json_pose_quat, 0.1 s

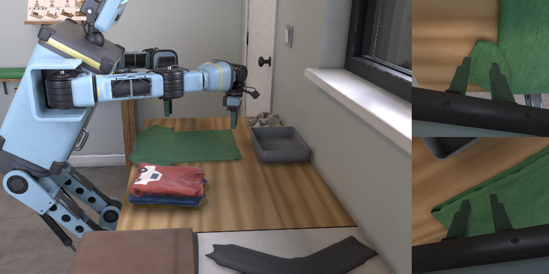R 639 25 75, -1 1 -100, -26 -96 0, 30. L 375 185 81, 0 1 -100, -26 -96 -1, 30. Base. Camera 420 -1475 602, 7 93 -36, 100 -7 0
{"right": {"position": [0.639, 0.025, 0.075], "rotation": [0.002, -0.991, 0.133, 0.005], "gripper": 0.030}, "left": {"position": [0.375, 0.185, 0.081], "rotation": [0.006, -0.991, 0.133, 0.003], "gripper": 0.030}, "base": [0.000, 0.000, 0.000]}

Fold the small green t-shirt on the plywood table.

{"left": {"position": [0.375, 0.184, 0.081]}, "base": [-0.001, -0.004, 0.016]}
